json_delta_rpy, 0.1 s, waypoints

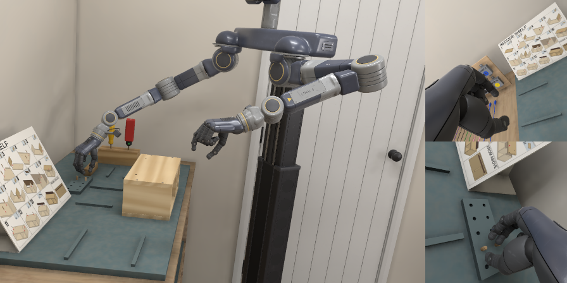R 633 -316 82, -1 0 -100, 95 31 -1, 19, tips 15 30 125, 24 64 125, 6 64 125, -10 40 66, -22 39 60. L 441 313 346, 40 -14 -91, -86 30 -42, 22, tips 15 -21 124, 15 -73 125, 7 -43 74, -10 -40 66, -21 -39 59. Base. Camera 1006 1330 678, -49 -84 -25, -87 48 10

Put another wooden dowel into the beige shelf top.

{"right": {"position": {"x": 0.1, "y": 3.7, "z": -10.6}, "rotation": {"roll": -0.1, "pitch": -0.5, "yaw": 2.0}, "thumb": {"thumb_x": 0.1, "thumb_y": -0.3, "thumb_z": 0.1}, "index": {"index_x": 0.1, "index_y": 0.2, "index_z": 0.0}, "middle": {"middle_x": 0.0, "middle_y": -0.2, "middle_z": 0.7}, "little": {"little_x": 0.2, "little_y": 0.0, "little_z": 0.1}}, "left": {"position": {"x": -0.3, "y": -0.2, "z": -0.9}, "rotation": {"roll": 0.5, "pitch": -0.4, "yaw": -0.2}, "thumb": {"thumb_x": 0.1, "thumb_y": 0.3, "thumb_z": -0.1}, "index": {"index_x": -0.1, "index_y": -0.3, "index_z": -0.1}, "middle": {"middle_x": 0.0, "middle_y": 0.0, "middle_z": 0.1}, "ring": {"ring_x": -0.1, "ring_y": 0.0, "ring_z": 0.0}, "little": {"little_x": 0.2, "little_y": 0.0, "little_z": 0.1}}, "base": {"forward": 0.1, "left": 0.3, "turn_left": 0.0}}
